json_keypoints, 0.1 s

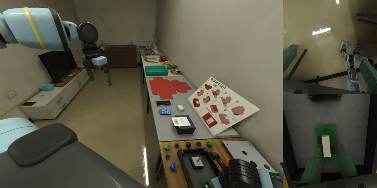R 352 -206 57, 1 0 -100, 65 -76 1, 27. L 419 425 414, 0 0 -100, 0 -100 0, 110. Base. Camera 130 40 646, 72 37 -59, 45 -89 0
{"right": {"points": [350.7, -206.0, 176.7, 336.7, -187.8, 56.6, 367.5, -223.4, 56.9]}, "left": {"points": [418.7, 424.8, 533.9, 419.3, 360.0, 413.8, 419.1, 490.0, 414.0]}, "base": [0.0, 0.0, 0.000]}

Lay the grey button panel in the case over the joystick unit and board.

{"right": {"points": [375.5, -232.6, 189.9, 354.0, -219.0, 69.9, 397.7, -245.7, 69.9]}, "left": {"points": [418.9, 424.5, 533.7, 419.4, 359.8, 413.6, 419.3, 489.8, 413.9]}}
